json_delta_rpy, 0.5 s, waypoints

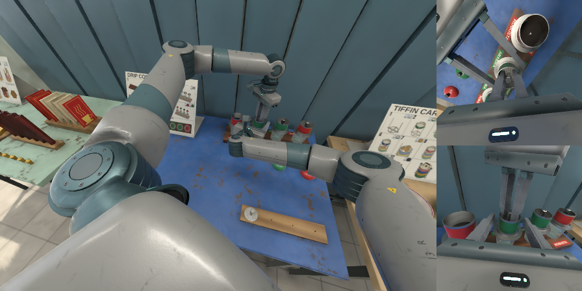R 659 308 128, 95 21 -24, 22 -98 1, 80. L 666 311 125, 0 0 -100, 36 93 0, 20. Base. Head 44 49. Camera 112 58 599, 47 46 -75, 70 -72 0

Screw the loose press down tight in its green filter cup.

{"right": {"position": {"x": -47.5, "y": -19.9, "z": 15.9}, "rotation": {"roll": 0.0, "pitch": 0.1, "yaw": -0.5}}, "left": {"position": {"x": -0.6, "y": 0.1, "z": -2.3}, "rotation": {"roll": 0.0, "pitch": 0.2, "yaw": 0.0}}, "base": {"forward": 0.0, "left": -0.1, "turn_left": 0.0}}
